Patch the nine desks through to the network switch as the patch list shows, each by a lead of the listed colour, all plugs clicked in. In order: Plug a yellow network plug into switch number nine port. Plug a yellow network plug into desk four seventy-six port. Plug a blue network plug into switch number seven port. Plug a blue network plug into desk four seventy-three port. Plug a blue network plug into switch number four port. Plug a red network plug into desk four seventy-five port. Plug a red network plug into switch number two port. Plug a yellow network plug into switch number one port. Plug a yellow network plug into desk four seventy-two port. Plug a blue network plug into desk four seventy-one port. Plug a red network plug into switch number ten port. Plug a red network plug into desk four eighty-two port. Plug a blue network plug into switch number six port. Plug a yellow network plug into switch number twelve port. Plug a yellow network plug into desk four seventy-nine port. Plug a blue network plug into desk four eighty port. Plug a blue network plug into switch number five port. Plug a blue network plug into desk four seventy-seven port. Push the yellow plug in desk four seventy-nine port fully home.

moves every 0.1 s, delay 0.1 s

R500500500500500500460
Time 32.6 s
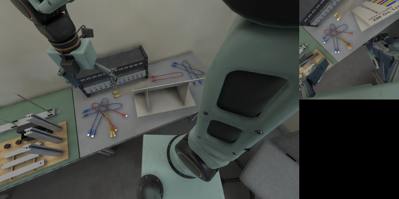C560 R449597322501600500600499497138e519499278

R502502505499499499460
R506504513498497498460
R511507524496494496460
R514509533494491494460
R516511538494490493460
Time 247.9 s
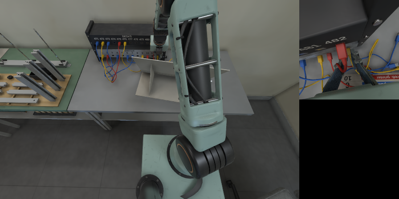C560 R514643413501592539600499498013e514520321

hold
hold
hold
R500501500
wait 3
R500500500500500500510
R500500500500500500509
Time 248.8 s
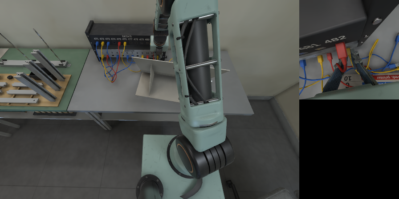C560 R514643414501592539600499498013e514520320

hold
hold
hold
R499494497499500500500
R500485492
R504475487499500500500
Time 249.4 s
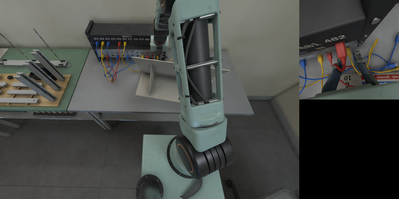C560 R514642413501592539600500498022e514519320

R509469482497500500500
R519470481495501500500
R531475482492502500500
R534481484492505501500
R530484487494511501500
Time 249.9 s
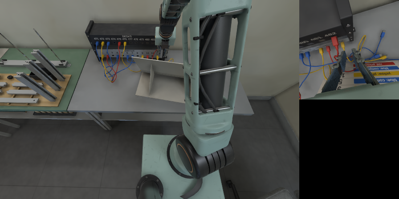C560 R521628404501595533600500497022e520511309

R520489491496513500500
R510494496499512500500
R507497499500514500500
R509496500499519500500
R515494501497524501500
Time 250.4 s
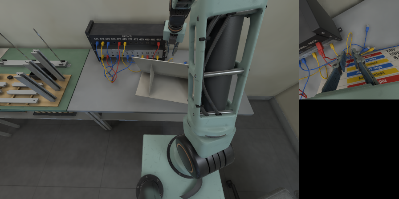C560 R531622400506596527597501475022e521509306

R522491502495527502500
R528491503494528503500
R531491504493528505500
R530491504494526506500
R527492503495522505500
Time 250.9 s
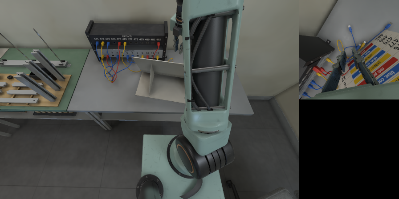C560 R544617401512599512572500431022e519513313

R520494502497516504500
R512497502498510503500
R506498501499506501500
R502500500500502500500
hold
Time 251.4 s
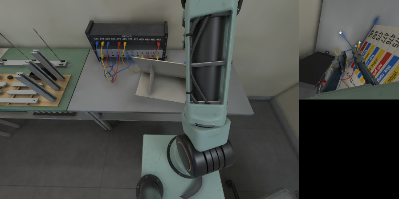C560 R553615402507600504551500414022e523517320

R500500500
hold
R500505498499503499500
R500513496498507498500
R500523493496512496500
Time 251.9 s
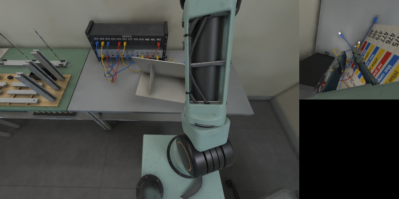C560 R553616401508600503548499412022e522518320

R501530490494516494500
R501535489493518493500
R502536489492519494500
R501534490492518495500
R502530491493516496500e490528521
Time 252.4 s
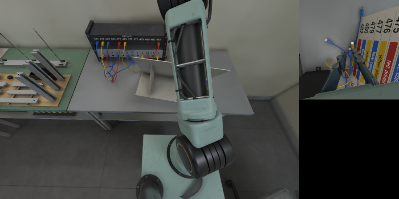C560 R554633396517598486517483403022e515528329

R501522493495511497500
R501514496497507498500
R500507498498504500500
hold
hold
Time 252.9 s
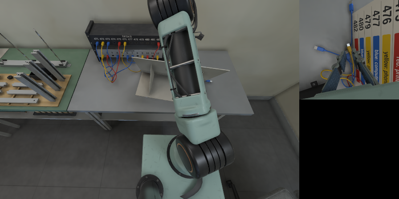C560 R554642393517595476501475403022e513538336

R504505497504501499500
R508511495508503499500
R508514494508503500500
R506517495505502500500
R503517497503501500500
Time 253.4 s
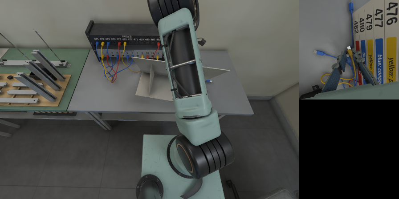C560 R557647391517597484497485401022e512535334

R500515498
R499513498
R498512498
R495507499
R491502500
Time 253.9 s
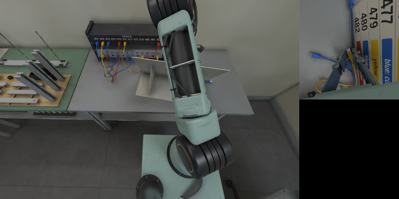C560 R557655390517598486496486401022e512537335

R493500500
hold
hold
R500500500500500500478
hold
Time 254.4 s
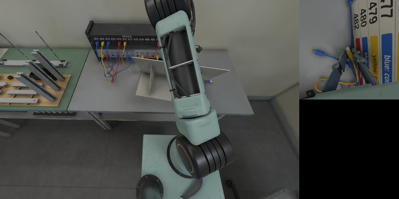C560 R555655390517598486496486401022e511537335

hold
hold
hold
hold
hold
hold
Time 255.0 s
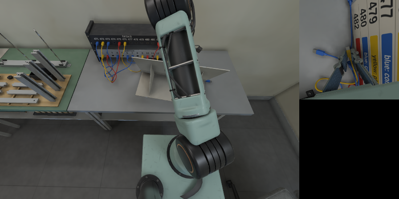C560 R555655390517597486496486401013e511537335

hold
hold
hold
hold
hold
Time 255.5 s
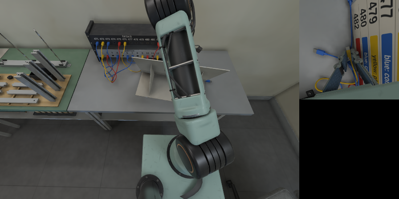C560 R555655390517597486496486401013e511537335

hold
R500490502
R499480503500499499500
R498472505502495499500
R496469507503490499500
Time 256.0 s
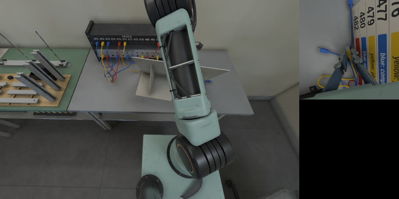C560 R554649391518597487498487401013e511535333

R494469507505485498500
R491472508506482498500
R487472508506480498500
R485474507505480498500
R481476506504480499500
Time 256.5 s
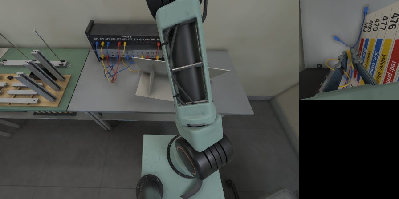C560 R549633395523597504529497404013e509523322

R478478505502480499500
R477479505502480498500
R475480505502480498500
R474482504502480499500
R473483503501481499500
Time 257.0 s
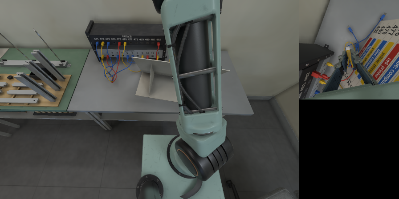C560 R537621398522596517563500422013e510514310

R472482503501481499500
R471483504502480499500
R472485504502480499500
R469488505502481499500
R467491506503481499500
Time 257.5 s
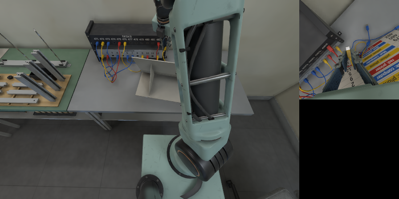C560 R522613400515595527587500451013e512509302

R464495506503481499500
R461501506503482500500
R459506507503483500500
R459511507503485500500
R461513507503487500500
